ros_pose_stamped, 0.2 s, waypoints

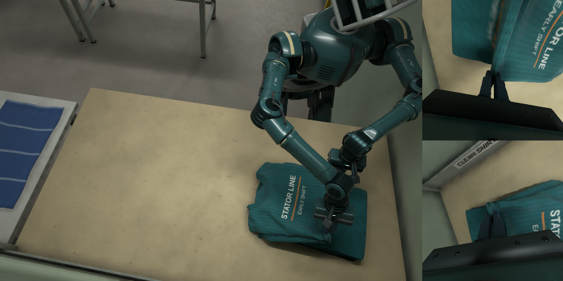R 673 -217 976, 43 3 -90, -45 -86 -25, 6. L 484 -108 978, 5 9 -99, -46 -88 -10, 7. Base. Camera 778 -638 1934, -47 9 -88, 19 98 1
right_pose: {position: {x: 0.6731, y: -0.2169, z: 0.9764}, orientation: {x: -0.940, y: 0.258, z: -0.209, w: 0.074}}
right_gripper: {position: 0.0061}
left_pose: {position: {x: 0.4840, y: -0.1079, z: 0.9775}, orientation: {x: -0.970, y: 0.239, z: -0.014, w: 0.048}}
left_gripper: {position: 0.0072}
base: {forward: 0.0000, left: 0.0000, turn_left: 0.000}

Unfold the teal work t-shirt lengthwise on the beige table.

right_pose: {position: {x: 0.6797, y: -0.2048, z: 0.9664}, orientation: {x: -0.942, y: 0.256, z: -0.207, w: 0.061}}
right_gripper: {position: 0.0002}
left_pose: {position: {x: 0.4894, y: -0.0964, z: 0.9675}, orientation: {x: -0.969, y: 0.239, z: -0.017, w: 0.058}}
left_gripper: {position: 0.0000}
base: {forward: 0.0000, left: 0.0002, turn_left: 0.001}
